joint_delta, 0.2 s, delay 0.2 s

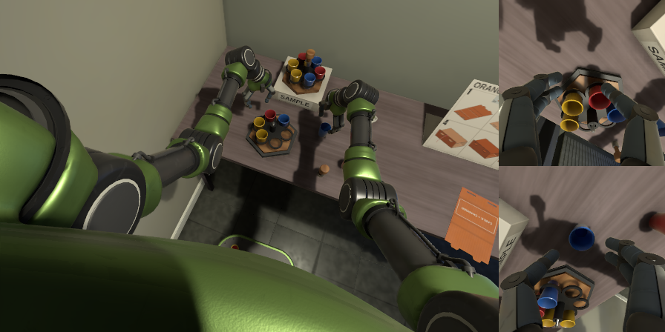R joints -9 32 58 25 -60 138, 696 -90 917, -3 -2 -100, -72 -70 3, 67, tips 0 -42 145, 12 42 147, -12 42 147. L joints 3 30 64 34 -74 118, 686 198 931, -1 2 -100, 57 -82 -2, 56, tips 0 37 146, 12 -36 147, -12 -36 146. Torso joints 735. Base. Camera 91 20 1717, 37 13 -92, 34 -94 0

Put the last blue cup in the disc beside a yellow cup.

R506504468509529485501t500500500i500500500m500500500 L500500500500500500501t500501500i500500500m500500500 B500500500
